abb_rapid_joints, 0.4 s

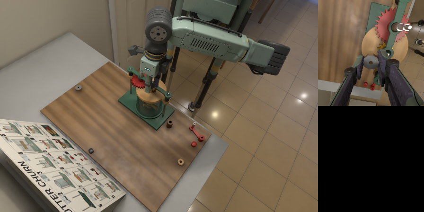R joints -54 115 63 115 -125 -100 -157, 582 -86 226, 1 -1 -100, -100 8 -1, 27. Torso joints 618. Base. Camera 1025 50 807, -54 -11 -84, -36 93 11
MoveAbsJ [-53.7,115.1,63.0,115.4,-124.6,-100.2,-156.5], vmax, fine, tool0;
g_MoveTo 26.9;
Set_torso [618.0];
Set_base [0.0,0.0,0.0];

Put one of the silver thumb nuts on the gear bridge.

MoveAbsJ [-65.4,112.5,58.4,117.8,-125.6,-104.3,-156.6], vmax, fine, tool0;
g_MoveTo 19.0;
